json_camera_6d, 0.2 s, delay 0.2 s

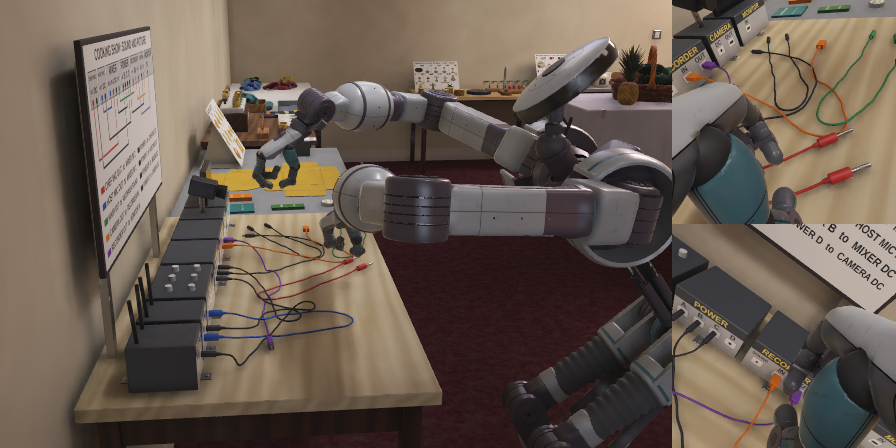R -166 -99 1947, -1 96 27, -98 4 -18, 4, tips 24 41 133, 26 76 135, 9 55 93. L 29 77 1851, 24 83 51, 71 21 -67, 15, tips 24 -33 133, 26 -83 135, 9 -54 92. Base. Camera 702, 0 -95 -30
{"right": {"position": [-0.166, -0.099, 1.947], "rotation": [0.181, 0.272, -0.945, -0.983, 0.042, -0.176], "gripper": 0.004, "thumb": [0.024, 0.041, 0.133], "index": [0.026, 0.076, 0.135], "middle": [0.009, 0.055, 0.093]}, "left": {"position": [0.029, 0.077, 1.851], "rotation": [0.662, -0.522, 0.537, 0.710, 0.208, -0.672], "gripper": 0.015, "thumb": [0.024, -0.033, 0.133], "index": [0.026, -0.083, 0.135], "middle": [0.009, -0.054, 0.092]}, "base": [0.000, 0.000, 0.000]}

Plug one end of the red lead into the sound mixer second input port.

{"right": {"position": [-0.155, -0.113, 1.941], "rotation": [0.413, 0.278, -0.867, -0.911, 0.125, -0.393], "gripper": 0.004, "thumb": [0.024, 0.040, 0.134], "index": [0.026, 0.076, 0.135], "middle": [0.008, 0.054, 0.092]}, "left": {"position": [0.031, 0.079, 1.867], "rotation": [0.663, -0.529, 0.529, 0.707, 0.209, -0.676], "gripper": 0.015, "thumb": [0.024, -0.033, 0.134], "index": [0.025, -0.083, 0.135], "middle": [0.009, -0.055, 0.092]}, "base": [0.000, 0.000, 0.000]}
